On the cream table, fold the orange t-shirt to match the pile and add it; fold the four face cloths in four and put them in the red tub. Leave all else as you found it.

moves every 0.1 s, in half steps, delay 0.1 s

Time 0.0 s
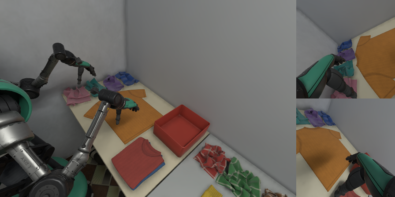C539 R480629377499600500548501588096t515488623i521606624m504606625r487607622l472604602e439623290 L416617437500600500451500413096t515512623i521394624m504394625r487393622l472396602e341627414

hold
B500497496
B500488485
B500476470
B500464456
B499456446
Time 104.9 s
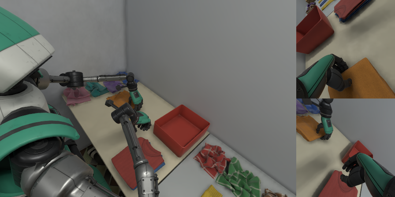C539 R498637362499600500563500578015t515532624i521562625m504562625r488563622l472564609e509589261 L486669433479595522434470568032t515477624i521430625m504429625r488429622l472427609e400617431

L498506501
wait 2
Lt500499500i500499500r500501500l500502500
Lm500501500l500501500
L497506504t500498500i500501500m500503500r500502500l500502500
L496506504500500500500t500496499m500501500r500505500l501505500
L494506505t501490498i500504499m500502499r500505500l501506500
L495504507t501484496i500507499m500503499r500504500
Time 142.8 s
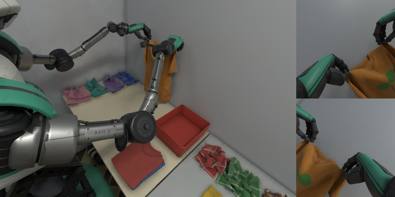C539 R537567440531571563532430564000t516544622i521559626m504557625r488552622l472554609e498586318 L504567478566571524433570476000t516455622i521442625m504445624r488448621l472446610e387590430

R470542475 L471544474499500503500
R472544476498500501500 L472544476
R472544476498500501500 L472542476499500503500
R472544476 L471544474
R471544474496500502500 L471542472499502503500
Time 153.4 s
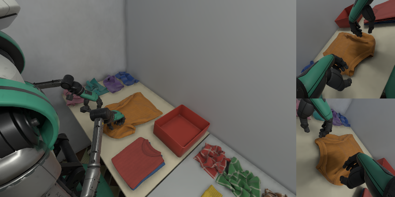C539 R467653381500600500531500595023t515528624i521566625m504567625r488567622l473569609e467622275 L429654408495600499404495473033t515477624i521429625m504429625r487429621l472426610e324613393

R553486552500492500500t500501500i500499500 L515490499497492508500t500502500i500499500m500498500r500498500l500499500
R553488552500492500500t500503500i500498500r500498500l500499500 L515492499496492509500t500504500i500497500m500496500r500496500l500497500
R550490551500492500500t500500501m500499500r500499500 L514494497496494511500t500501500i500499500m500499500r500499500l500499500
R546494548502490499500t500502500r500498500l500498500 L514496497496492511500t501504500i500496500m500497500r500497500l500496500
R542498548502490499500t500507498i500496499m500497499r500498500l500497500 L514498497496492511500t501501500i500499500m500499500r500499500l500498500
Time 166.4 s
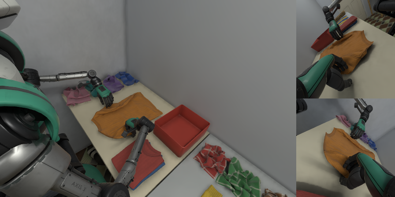C539 R487669379496600506442493581031t514524625i521570625m504570625r488570622l472572609e482614280 L438669436508599494422510562034t515478625i521429625m504429625r487428622l472426609e347611415

L500506500
hold
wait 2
R498504501t501501500i500499500m500499500r500497500l500497500 Lt500498500i500502500m500502500r500502500l500502500
Rt501506499i500497499m500498499r500494500l500494500 Lt500495499i500501500m500501500r500505500l500505500
Rt501513497i499493499m500496499r500494500 Lt500489497i500504499m500502499r500505500l500505500
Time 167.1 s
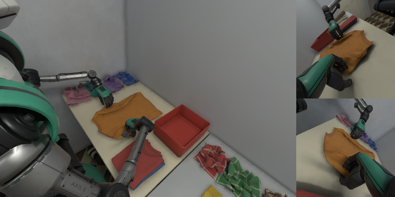C539 R487669379496600506442493581029t515525624i521569625m504569625r488568622l472570609e482614280 L438670436508600494422510562032t515477625i521430625m504430625r487430622l472428609e347611415

Rt502519495i499491498m500495499l501496500 Lt501482496i500507499m500504499r500504500l500504500
Rt501511497i500494499m500497499r500498500 L499502498499500498500t501488497i500506499m500503499
R500502500t501509497i500494498m500496499r500497500l500497500 Lt501490498i500506499m500504500r500502500l500502500
Rt500503500l500497500 L500500500t499511503i500497501m500498501r500500501l501500500
R498504501t500500501i500498500m500498500 L500502500i500497501m500499501r500498500l500498500
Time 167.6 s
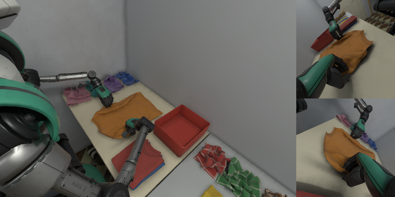C539 R487670380496600506442493581004t516542620i521560623m504563624r488562622l472564609e482614280 L438670435508599494422511562011t516462621i521437624m504434624r487435622l472433609e346611415

Rt499496502i500500501m500500501r500498500l500498500 L500504500m500499501l500498500
Rt499495502i500501501r500498500l500498500 L500506500
R500504500t499495502i500502501r500497500l500497500 Lt499506502
Rt500495502 Lt499506502
Ri500502501l500499500 L498506501t499503501i500501500m500502500r500502500l500502500
Rt500495502i500502501m500501501r500501500l500502500 L498506501t500499500m500501500r500506500l500505500
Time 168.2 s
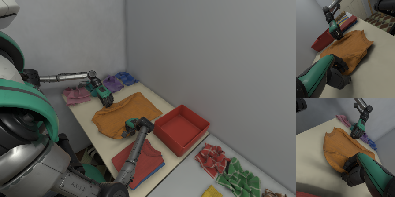C539 R487670380496600506442492581008t516538622i521560624m504562624r488558622l472560609e482614280 L438670435509599494422511562020t515469624i521434625m504434625r487433622l472431609e347611415

R500504500t499494502i500504501m500502501r500504500l500504500 Lt500494498i500503499m500502499l500505500
Rt500500501i500501500m500500501r499500500l500499500 Lt501488497i500506499m500503499l500504500
Rt500505499i500497499m500499500r500499500l500498500 L500504500t501485495i500507498m500504499
Rm500498499 Li500506499r500501500
R500504500t500503499m500498500r500498500l500499500 Lt501493498i500505499m500503500r500502500l500502500
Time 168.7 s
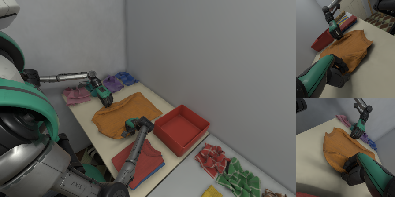C539 R487670380496600506442493581005t516540622i521560624m504562624r487559622l472560609e482614280 L438670435509599494422511562002t516456620i521440623m504438624r487439621l472437609e347611415

Rt500499500i500500501m500499500l500499500 Lt500496499m500503500
Rt500497501m500500501r500499500 L500504500r500502500l500502500
R500504500t500497501i500501501 Lt500499500r500502500l500502500
Rt500497501r500499500l500499500 Lt499502501i499502500
Lt499505502i499500500m500500501
Rt500500501i501500500 L498506501t499501501i500501500m500501500r500501500l500501500
Rt500502500i500499500m500499500 Lt500496499i500503499m500502500
Rt500505498i500497499 Lt501491497i500505499m500503500r500501500
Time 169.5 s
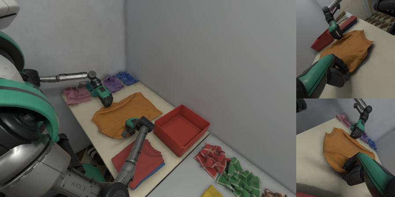C539 R487670380495600506442492581006t516539623i521559625m504561625r487557622l472558609e482614280 L438670435509599494422511562003t516459622i521441624m504440624r487442622l472440609e347611415

Rt501511496i499494498m500496499r500499500l500499500 Lt501491497i500505499m500503500r500501500l500501500
R498504501t501513495i500492498m500496499 Lt501491497i500506499r500501500
Ri500493498 Li500506498m500503499r500502500l501502500
Rm500497499r500499500 L498504501t500491497i499507498
R498504501t501512495i499493497l500499500 Lm500503499l500502500
Lr500501500
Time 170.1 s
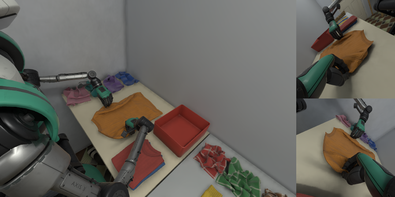C539 R487670380495600506442492581001t516542622i521557625m504558624r487555622l472557609e482614280 L438670435509599494422511562000t516456622i521442625m504442624r487444622l473442609e347611415

L500506500t501491496i500508497m500503500r500501500
R500504500 Lm500503500l500501500
Lr500501500
L498504501
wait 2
Lt501490496i499509497
hold
Lm500503499
hold
Lt501490496
hold
R502498499 L499500503
R501492497 L497492504
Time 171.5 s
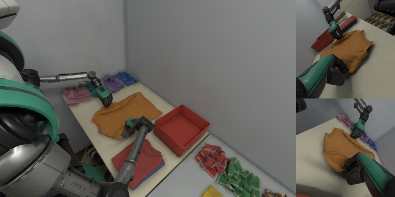C539 R487670380495600506442492581000t516543622i520558624m504558624r487555622l472557609e482614280 L438670435509599494422511562000t516456622i520441625m504444624r487446622l472444609e346611415

R502482495499500498500 L494482505501502502500
R502472490 L491472504r500501500l500501500
R503466487 L491466504498504501500
R502468486 L489468505498504501500
R502474486 L490474507500504500500
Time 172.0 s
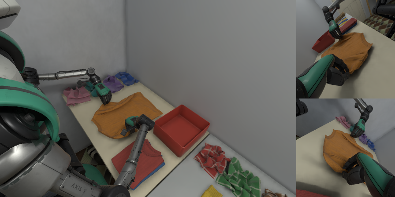C539 R487663378496600506442493581000t516543622i520558624m504558624r487555622l472557609e484613277 L436664437508599493424510564000t516455622i520441625m504445624r487447622l472445609e345609417

R502480486 L488480508500504500500
R502486486500502500500 L487488506500504500500
R503492483 L485492510500504500500
R501494479500504500500 L482496509498506501500
R502494477 L481496512498506501500
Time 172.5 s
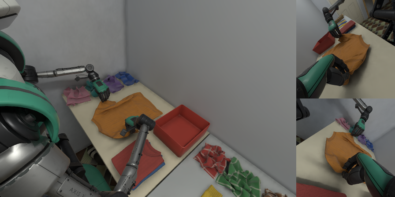C539 R488660374497600506443493582000t516543622i520558624m504558624r487555622l472557609e484611273 L432661439507599493426510567000t516455622i520441625m504445624r487447622l472445609e343607418

R500496473498504501500 L480496514500506500500
R502496472498504501500 L479496515501506502500
R501496475500504500500 L478498513501506502500
R499496476500504500500 L479498512500506500500
R500496478500504500500 L483498511500506500500
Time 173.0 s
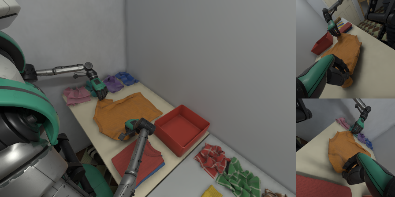C539 R488659367497600506446493584000t516543622i520558624m504558624r487555622l472557609e484609266 L427660442507600493430510570000t516455622i520441625m504445624r487447622l472445609e341605419

R500498482500504500500 L485498510500506500500
R500500487 L490500507
R500500491500502500500 L494500505
L496500502
hold
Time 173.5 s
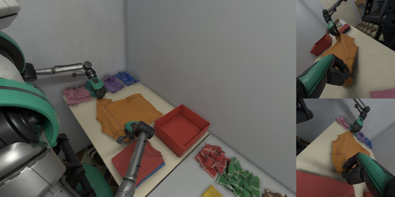C539 R488659364497600506448493585000t516543622i520558624m504558624r487555622l472557609e483608262 L425660444506599492432510572000t516455622i520441625m504445624r487447622l472445609e341604420

hold
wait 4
R499502498497500499500 L500502500
R497502499 L497504499
R496504500495500498500 L496510497
R494506501494500496500 L494514496
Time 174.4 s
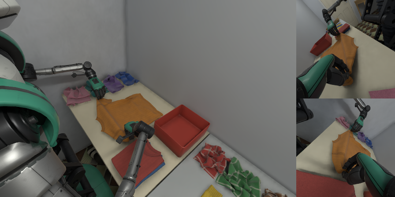C539 R488659364497600504448495585000t516543622i520558624m504558624r487555622l472557609e484608263 L424661444506599492432510572000t516455622i520441625m504445624r487447622l472445609e341604420

R493510499490500494500 L494518496
R491510500490500494500 L494520496
R491510500490500494500 L496520496
R491512500490500494500 L495520494
R493510499491500496500 L493518495
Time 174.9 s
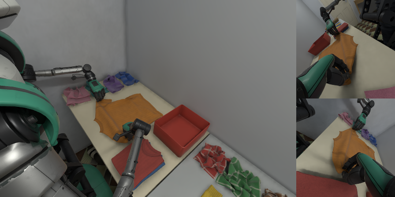C539 R486662364503600496448505585000t516543622i520558624m504558624r487555622l472557609e484609265 L423666443506599492432510572000t516455622i520441625m504445624r487447622l472445609e340606418

R493508499493500495500 L494516496
R493506499494500496500 L496512497
R496504500 L499508498501502497500
R498502501497500499500
L500500500500500500500
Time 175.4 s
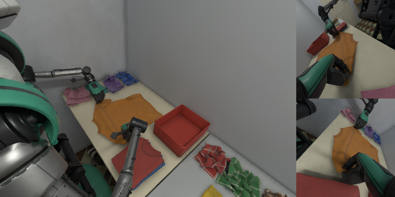C539 R485664364505599491448511585000t516543622i520558624m504558624r487555622l472557609e484609267 L422669442507599493432511573000t516455622i520441625m504445624r487447622l472445609e340606417

R500500500
hold
hold
L501492497
L502482495503500501500
L505470488504502503500
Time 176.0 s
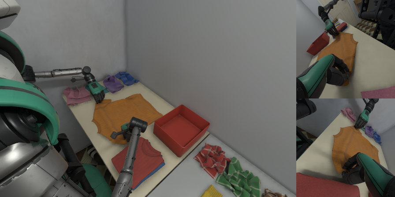C539 R485664364506599491448511585000t516543622i520558624m504558624r487555622l472557609e484609267 L422667442507600493432510573000t516455622i520441625m504445624r487447622l472445609e339606417

L508462485504502504500
L512454483505502506500
L513452480505502506500
L515454477505504506500
L517460476507504505500
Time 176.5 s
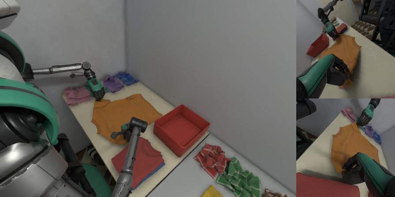C539 R485664364506599491448511585000t516543622i520558624m504558624r487555622l472557609e484609267 L425657437502600498433503574000t516455622i520442625m504445624r487447622l472445609e338603419

L519464475508504507500
L520470472508502507500
L522472469508504507500
L526474462508504507500
L529476459509504509500
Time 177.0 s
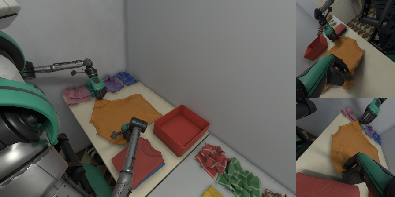C539 R485664364506599491448511585000t516543622i520558624m504558624r487555622l472557609e484609267 L430649430496600505436493576000t516455622i520442625m504445624r487447622l472445609e341602422

L530480458509504509500
L530484461511504508500
L530490461510504506500
L528498462510502506500
L527504460509502509500
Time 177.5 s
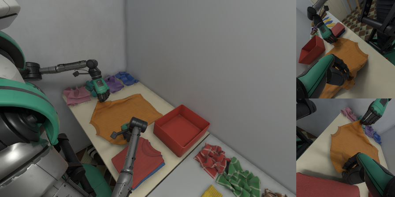C539 R485664364506599491448511585000t516543622i520558624m504558624r487555622l472557609e484609267 L437646420489598515439482577000t516455622i520442625m504445624r487447622l472445609e349605422

L527510460509502509500
L530514461511504508500
L528520462511504508500
L526522462510502506500
L523522466510502506500
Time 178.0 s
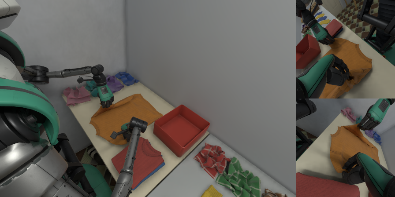C539 R485664364506599491448511585000t516543622i520558624m504558624r487555622l472557609e484609267 L444650411482596524443470577000t516455622i520442625m504445624r487447622l472445609e359608421

L521522470509502504500
L518524473507502505500
L517528476507502505500
L515532477507502505500
L513534478506502504500
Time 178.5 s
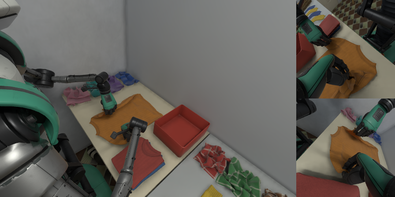C539 R485664364506599491448511585000t516543622i520558624m504558624r487555622l472557609e484609267 L448656405478593531446462575000t516455622i520442625m504445624r487447622l472445609e366611418

L513534480505502502500
L512530483504500503500
L507524487504500503500
L504516491
hold
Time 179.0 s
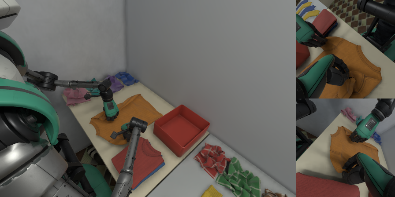C539 R485664364506599491448511585000t516543622i520558624m504558624r487555622l472557609e484609267 L451663401476591534447458574000t516455622i520442625m504445624r487447622l472445609e370613415

hold
hold
hold
hold
hold
L500500500
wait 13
L502500499t501495498i500507498m501500500r500498500l500498500
L501500497t500504501i500501500m500497501r500494500l500494500
L503498496t499514503i500494501m500491502r500491500l500490500
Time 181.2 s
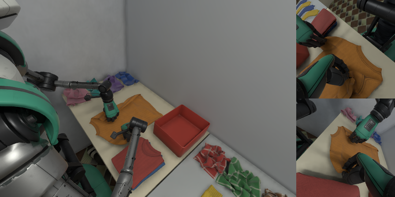C539 R485664364506599491448511585000t516543622i520558624m504558624r487555622l472557609e484609267 L451664401476591534447458574000t516456622i521442625m504445624r487446621l472444609e370614415

L501498497497502499500t499512502i500497500m500495501r500494500l500494500
L502498499496502497500t499514502i500492501m500492501r500491500l500492500
L500500500496500497500t500504500i500499500m500499500r500497500l500498500
L500500500496500497500t500506500i500494500m500494500r500493500l500493500
L499498498496500497500t500501500i500499500m500499500r500499500l500498500
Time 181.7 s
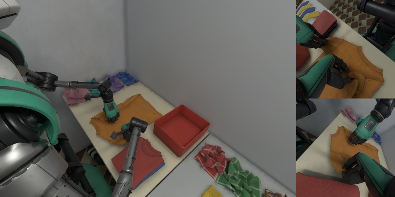C539 R485664364506599491448511585000t516543622i520558624m504558624r487555622l472557609e484609267 L451664400477592532447461575020t515471624i521436626m504436625r487435621l472434609e369614415

L500488500494500496500t500505500i500495500m500495500r500495500l500495500
L499478503492498493500t500502500i500498500m500498500r500498500l500498500
L497464508489498492500t500502500
L495458512486498489500t500499500i500501500m500501500r500501500l500501500
L496460515484498490500
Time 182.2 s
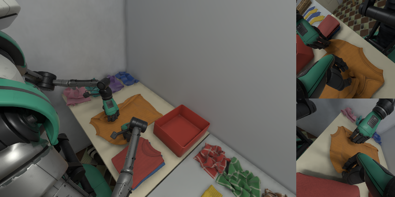C539 R485664364505599491448511585000t516543622i520558624m504558624r487555622l472557609e484609267 L451659401482595526445469577028t515474624i521432625m504432625r487431622l472429609e366613416

L495470516484498490500t500497500i500503500m500503500r500503500l501503500
L491484522486498489500t501496499m500501499
L487494531486498489500t500499500m500502500l500502500
L480502546486498489500t500499500i500501500r500503500l500503500
L476504555485498487500t500495499i500504499m500502500r500506500l500506500
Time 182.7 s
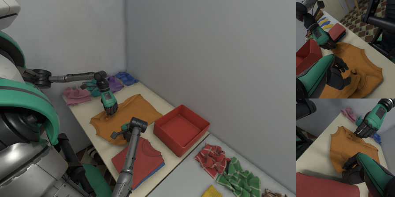C539 R485664364505599491448511585000t516543622i520558624m504558624r487555622l472557609e484609267 L449653406491599512441485579022t515471624i521435625m504434625r487434621l472432609e358611418

L473504558486498489500t500497500i500505500m500504500r500504500l500505500
L474504555487500491500t500497500m500505500r500505500l500505500
L478506549490500494500t500499501i500504500m500505500l500502500
L481510538493500495500t500498501m500504500r500503500l500502500
L486516529t500497500
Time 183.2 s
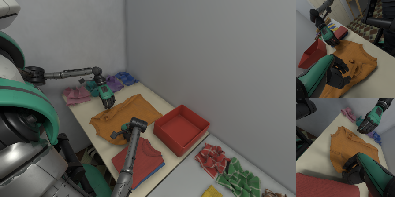C539 R485664364506599491448511585000t516543622i520558624m504558624r487555622l472557609e484609267 L444655419499600501440499580012t515468624i521441625m504440625r487441622l472439609e351608420

L488524521i500501500r500501500l500501500
L491534513t501491497i500505499m500503499l500501500
L492540511t500499500i501500500m500501500
L495538507t500493498i500502499m500502499
L496530506t501489496i500504498m500503498
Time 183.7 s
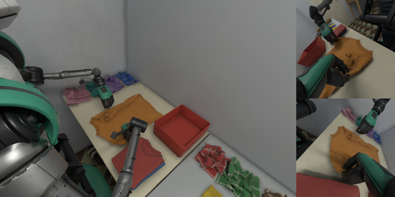C539 R485664364506599491448511585000t516543622i520558624m504558624r487555622l472557609e484609267 L441663424500600500440500580003t516462623i521444625m504443625r487442622l472440609e351609418

L503518496t500502500i500499500m500500501
L512508487t500499500i500501500m500501500
L520504477t499505502i500499501m500499501
L524502472t500496499i500502499m500501499r500505500l500505500
L523502471t499505502i500498501m500498501r500501500l501500500
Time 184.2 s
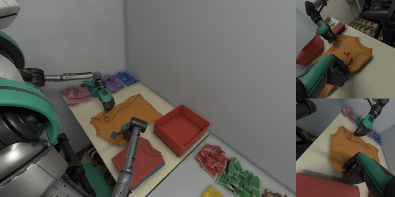C539 R485664364506599491448511585000t516543622i520558624m504558624r487555622l472557609e484609267 L444666421500600500440500580000t515460623i521445624m504445625r487442622l472440609e353611417

L522502471r500499500l500499500
L522502469
L524502468l500499500
L528500466
L530500465
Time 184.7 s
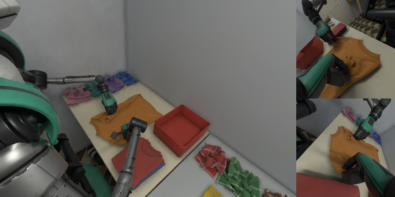C539 R485664364506599491448511585000t516543622i520558624m504558624r487555622l472557609e484609267 L449667413500600500440500580006t515464624i521443625m504443626r487442622l472440609e358613415

L530500465
L528500466
L525502465
L525502465
L526500467
